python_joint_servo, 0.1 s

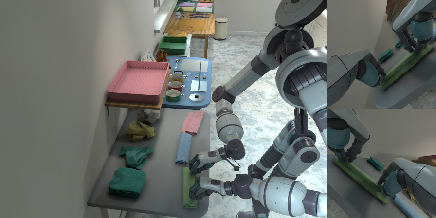R joints 52 11 -100 105 -33 -89 86, 467 224 789, 53 3 -85, 82 24 52, 0, tips 21 47 154, 30 68 155, 6 62 155. L joints -24 54 -7 121 -47 -27 88, 451 384 788, 53 5 -85, -85 11 -52, 0, tips 22 -45 155, 31 -65 156, 6 -64 155. Torso joints 535. Base. Camera 456 1285 1892, 13 -82 -56, -99 -15 -1
right.servo_j([0.910, 0.194, -1.747, 1.838, -0.582, -1.549, 1.502])
right.gripper.move(0.000)
right.move_thumb(0.021, 0.047, 0.154)
right.move_index(0.030, 0.068, 0.155)
right.move_middle(0.006, 0.062, 0.155)
left.servo_j([-0.426, 0.940, -0.116, 2.118, -0.818, -0.471, 1.529])
left.gripper.move(0.000)
left.move_thumb(0.022, -0.045, 0.155)
left.move_index(0.031, -0.065, 0.156)
left.move_middle(0.006, -0.064, 0.155)
torso.move(0.535)
base.move(0.000, 0.000, 0.000)

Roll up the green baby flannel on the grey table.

right.servo_j([0.910, 0.195, -1.740, 1.853, -0.572, -1.557, 1.490])
right.move_thumb(0.023, 0.059, 0.150)
right.move_index(0.029, 0.059, 0.153)
right.move_middle(0.006, 0.057, 0.153)
left.servo_j([-0.435, 0.959, -0.115, 2.131, -0.797, -0.485, 1.524])
left.move_thumb(0.022, -0.060, 0.151)
left.move_index(0.030, -0.055, 0.153)
left.move_middle(0.006, -0.060, 0.153)
